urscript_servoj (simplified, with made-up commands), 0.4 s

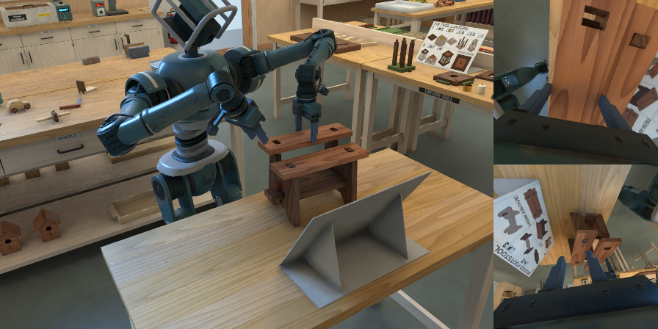R joints 93 47 -68 94 -64 87 -38, 474 -136 1232, 0 56 -83, -100 1 0, 38. L joints 115 48 -109 119 104 -82 137, 390 179 1109, 1 -1 -100, 94 -33 1, 88. Torso joints 488. Base. Camera 1246 -897 1726, -65 60 -47, 70 72 -4
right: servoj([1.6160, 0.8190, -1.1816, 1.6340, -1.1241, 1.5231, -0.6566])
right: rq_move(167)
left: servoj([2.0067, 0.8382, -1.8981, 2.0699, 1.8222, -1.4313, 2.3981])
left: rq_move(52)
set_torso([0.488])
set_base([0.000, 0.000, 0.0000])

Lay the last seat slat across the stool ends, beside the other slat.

right: servoj([1.6158, 0.8198, -1.1815, 1.6354, -1.1241, 1.5227, -0.6563])
left: servoj([1.9722, 0.8296, -1.9175, 2.0838, 1.7735, -1.4055, 2.4127])
left: rq_move(75)
